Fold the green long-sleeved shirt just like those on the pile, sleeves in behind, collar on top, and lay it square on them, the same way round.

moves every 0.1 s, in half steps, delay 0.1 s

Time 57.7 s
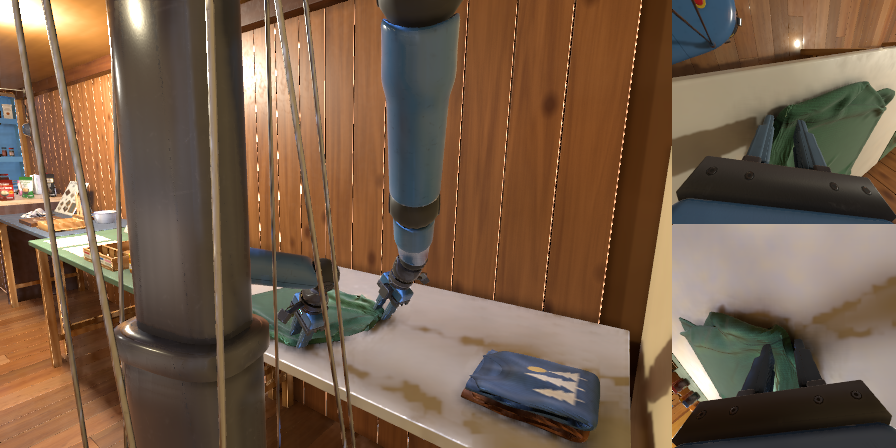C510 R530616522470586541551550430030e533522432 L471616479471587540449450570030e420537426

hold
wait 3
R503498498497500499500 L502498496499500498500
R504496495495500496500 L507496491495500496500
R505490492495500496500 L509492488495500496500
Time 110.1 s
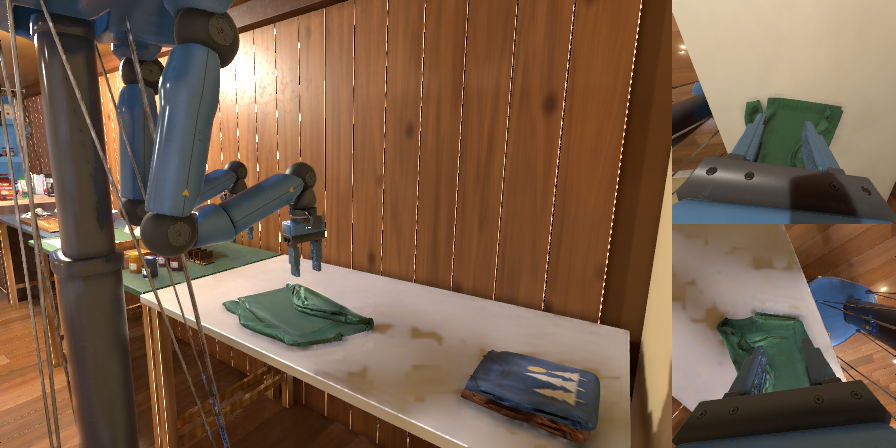C510 R477571478505600503419505442050e419534423 L415571569504600503581495559050e358536514

hold
R500500500 L498500499500500500503
R494502501 L499502497
R488508504499500502500 L499506494500500500507
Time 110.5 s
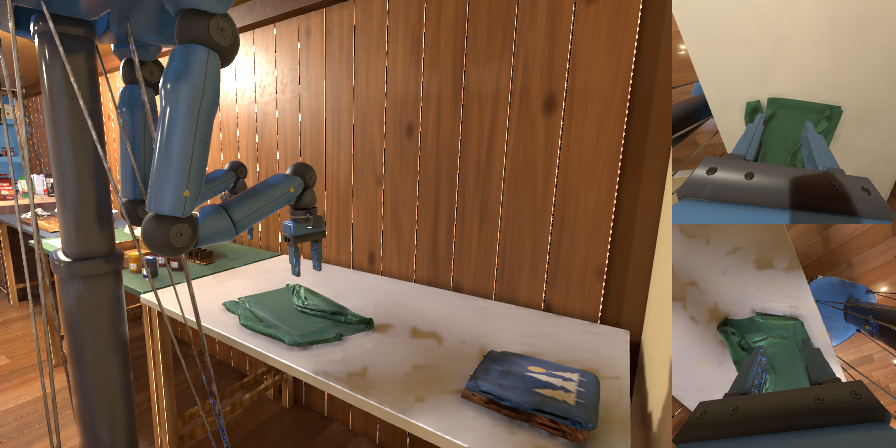C510 R478571479505600503419506442050e419534423 L415571569504600503581495559050e358536514

R482514509 L497514491499500502500
R476518515 L496520488499500502510
R468524519 L497524483
R462528520499500502500 L496528481500500500504
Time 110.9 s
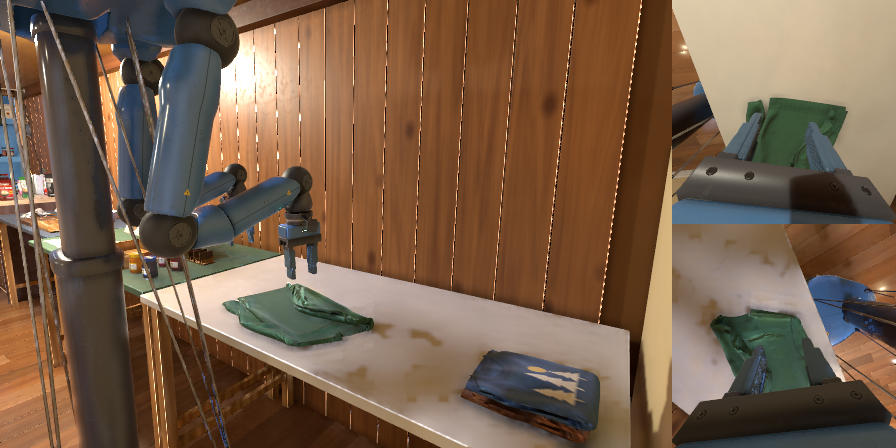C510 R474574481504600502419505442050e420533421 L414574567503600503581496559061e357536512

R457532522 L495532479499500502500
R453536526 L494534477497500501504
R449538529501500503500 L495538475
R447540529 L495540475500500500504
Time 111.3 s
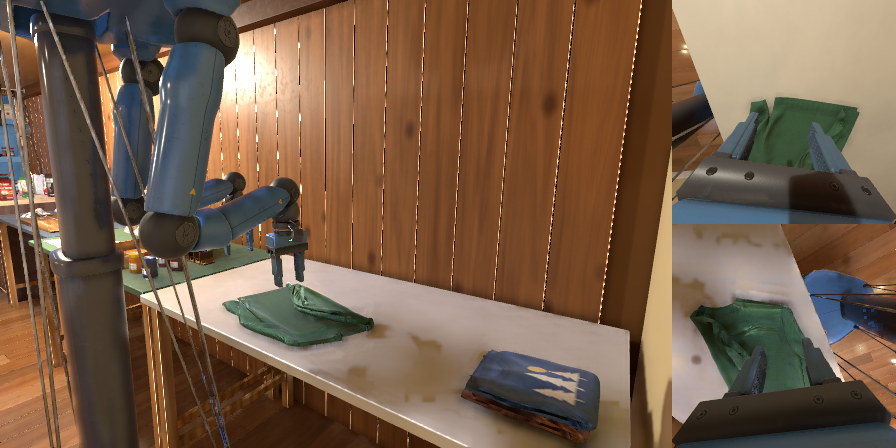C510 R464581486504600501419504442050e423533416 L413581563502600502581497559069e352535510

R447540529 L493542474
R447540529 L495540472499500502503
R447540532499500502500 L495540472
R448540530 L495540475500502500504
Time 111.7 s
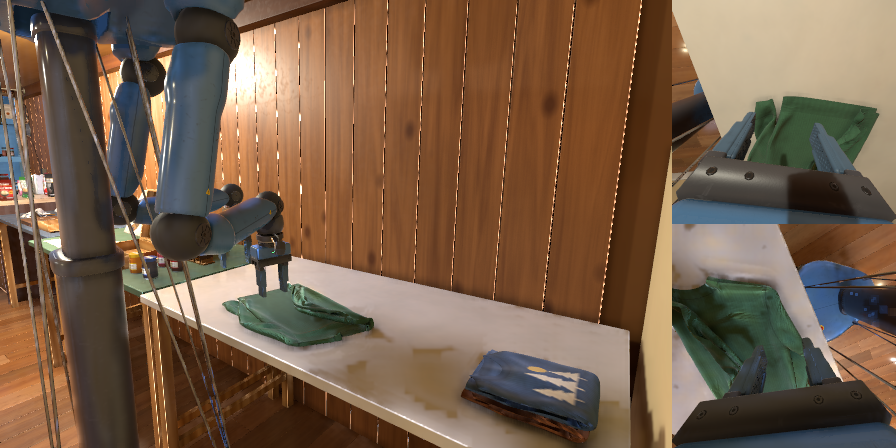C510 R453590492503600501419503442050e429533415 L412590557502600501581498559076e348534507

R449538529501498503500 L494538477
R453534526 L494536477499500502504
R457532524501500503500 L495532479
R462528520 L496528481498500499504
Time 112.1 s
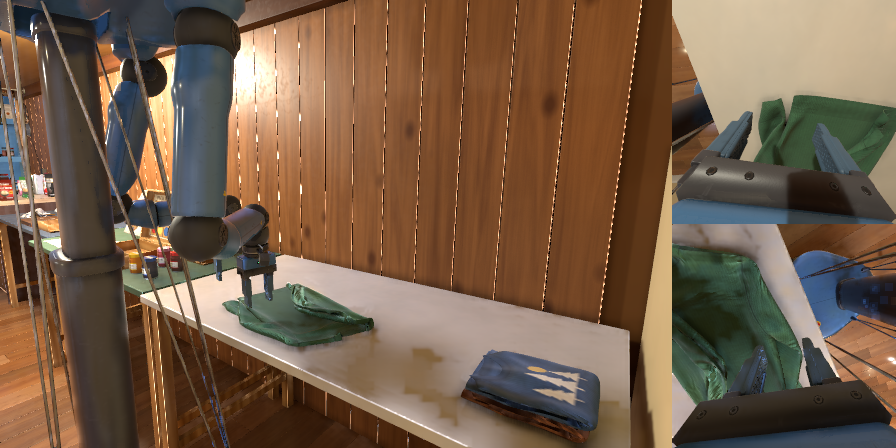C510 R442599499502600501419502441050e435534419 L411599551501600501581499559084e344533507

R469522518499500502500 L497524483498500499500
R476518515 L496518488499500502504
R483512510501500503500 L498512492
R491508503 L501508496
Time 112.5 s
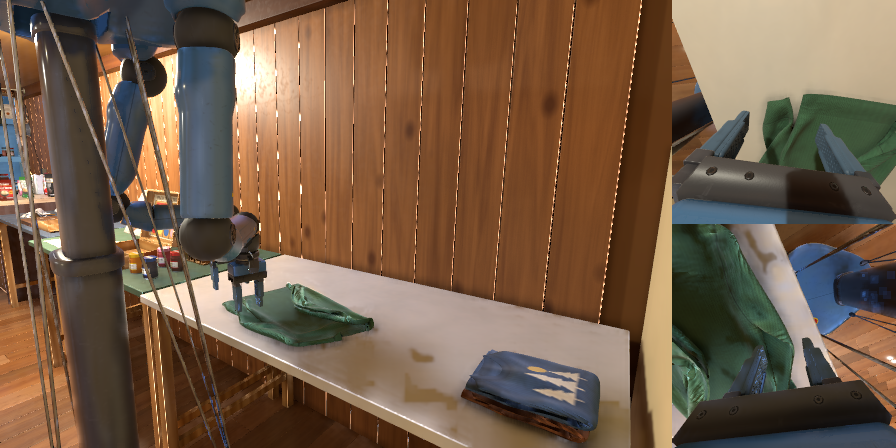C510 R434605503501600500419501441050e437535424 L410605548500600500581500559092e342533507

hold
R499500502
hold
hold
R500504500 L500504500
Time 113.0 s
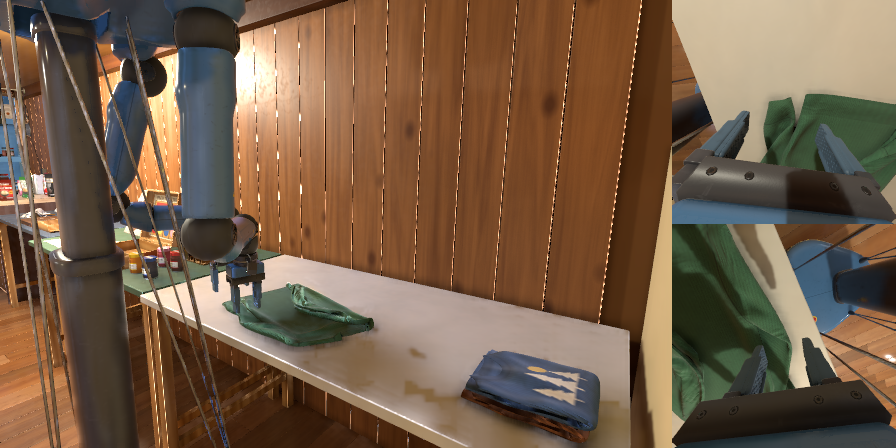C510 R433606503500600500419500441050e437536424 L410606547500600500581500559092e342533507

R500510500 L500510500
R500518500 L500518500
R500526500501500498500 L500526500501500498500
R499530502 L500530500
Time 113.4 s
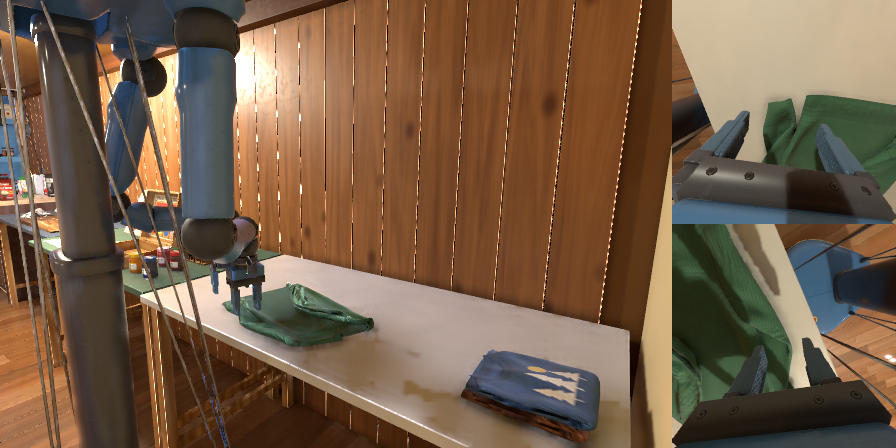C510 R433608503500600500419500441050e437536425 L410608547500600500581500559092e342533507

R497532501 L500532500
R499530502 L500530500501500498500
R500528500501500498500 L500528500
R500520500 L500520500
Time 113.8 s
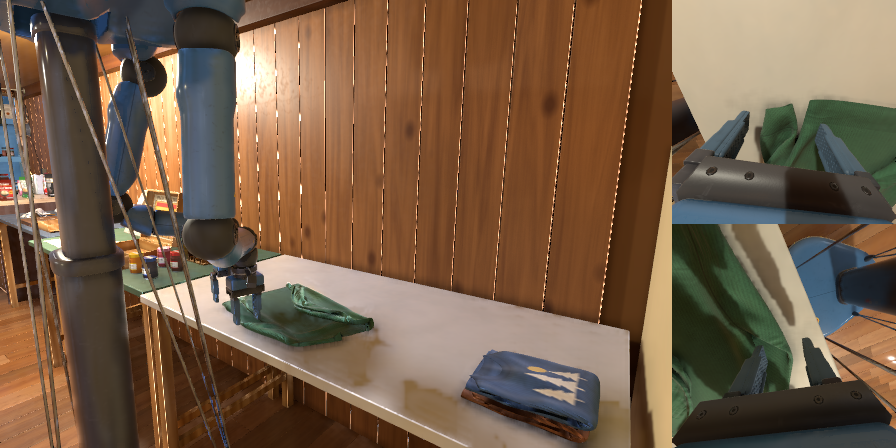C510 R433615504501600501419501441050e437536426 L410615547501600501581498559092e343533508

R500512500 L502512501501500498500
R500506500 L500506500
hold
hold
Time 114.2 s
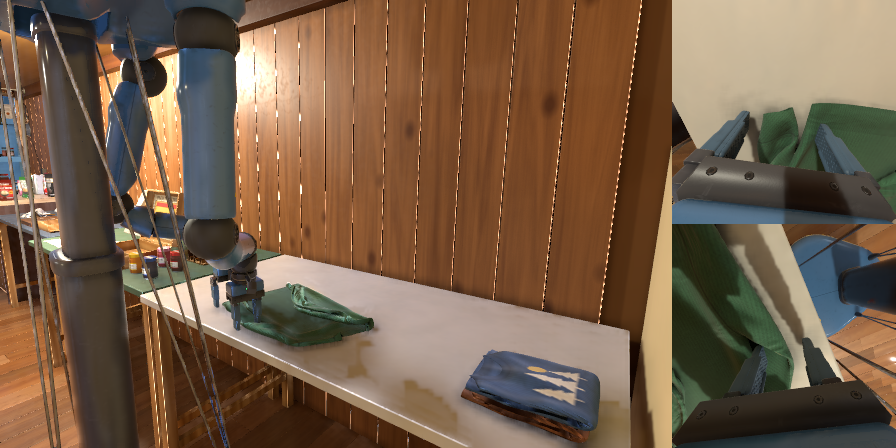C510 R433618504502600501419502441050e437536427 L410618547502600501581497559092e344533508

hold
R500500500 L501500498
R500502500 L501502498
L500504500
R500502500 L499504502
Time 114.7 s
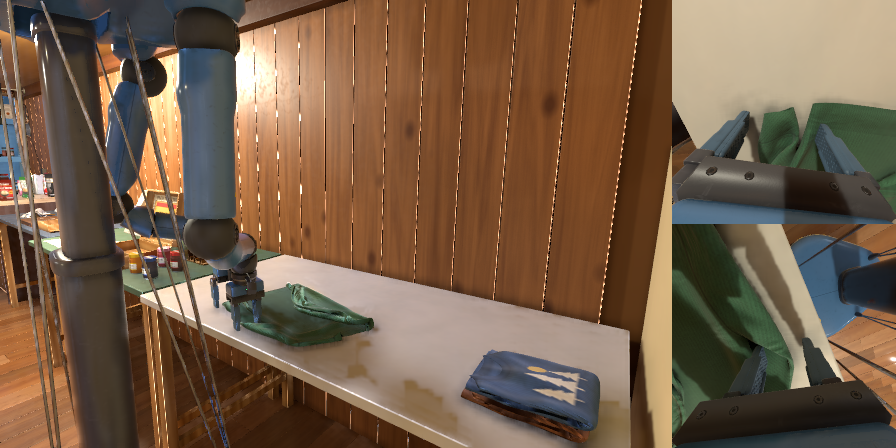C510 R433619504502600501419502441050e437536427 L410619547502600501581497559092e344533508

R500502500500500500496 L500504500500500500493
hold
L500500500
R500500500
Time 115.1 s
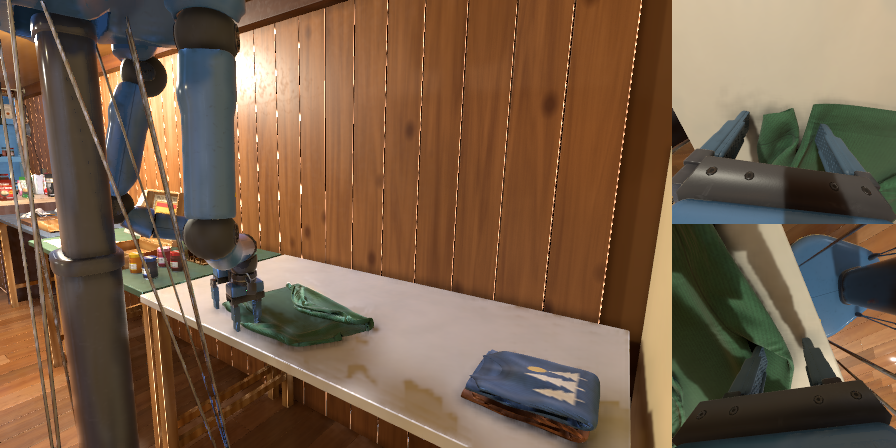C510 R433619504501600501419502441046e437536427 L410620547502600501581497559088e344533508

R500502500
L500502500
R502500501501500498496 L502502501500500500493
L503500502
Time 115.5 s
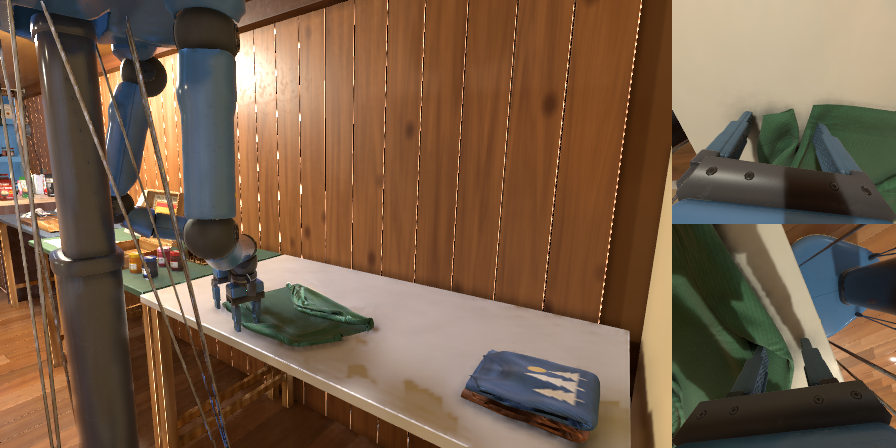C510 R433620504502600501419502441042e437536427 L410620547502600501581497559079e344533508

R502502501500500500496 L505500503500500500493
R503502502 L505500503
R502502504500500500496 L505500503500500500492
L507500504
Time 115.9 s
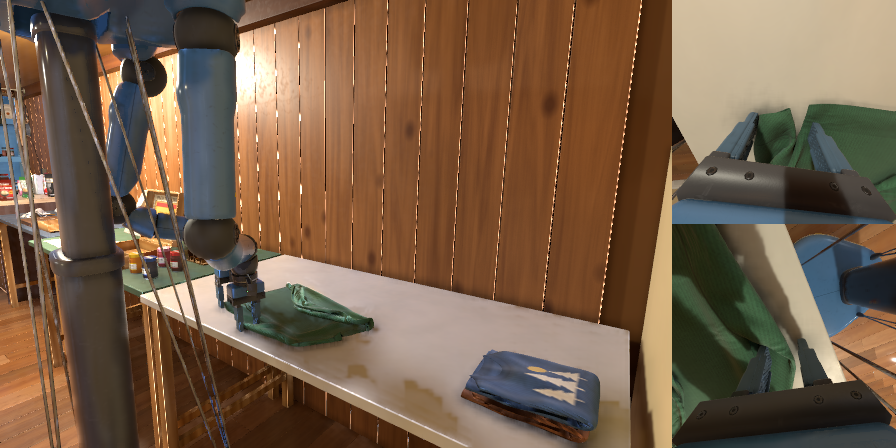C510 R433620504502600501419502441034e437536427 L411620548502600501581497559064e345534509

R503500502500500500496 L507502504500500500493
R503502502 L505502503
R502502501500500500496 L505504503500500500493
R502502501 L507506504
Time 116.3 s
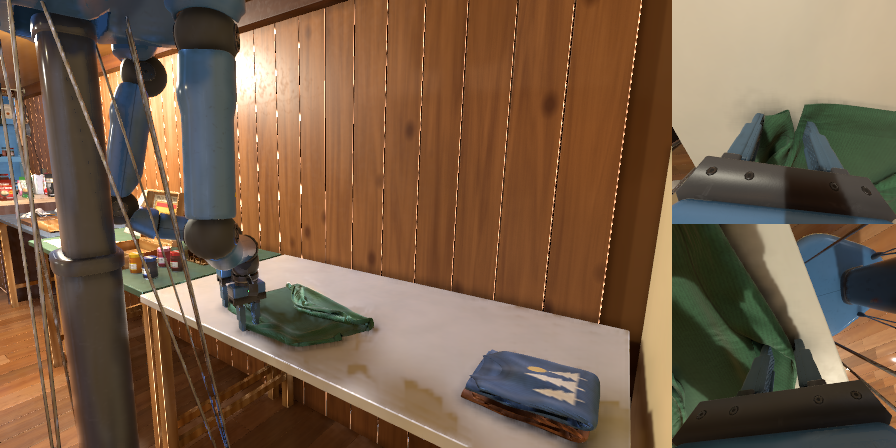C510 R434620505502600502419503441026e437536428 L413620549502600501581497559050e346534510

R504502501500500500497 L505506503500500500493
R503504502 L504506505
R503504502499500502496 L502504504499500502493
L506504506
